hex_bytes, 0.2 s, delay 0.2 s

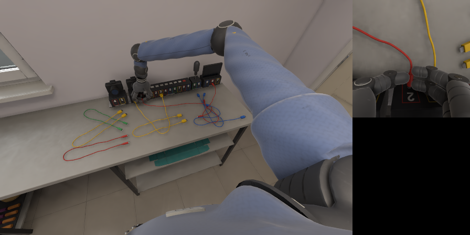R -247 669 740, -16 99 4, -92 -13 -38, 3, tips 0 -15 159, 15 10 159, -15 11 161. Base. Head -19 49. Camera 709, 0 76 65, 100 0 0

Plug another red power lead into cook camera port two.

7EA8017FD800800800FFF80080D7F58008008008007F27F4800800800800800
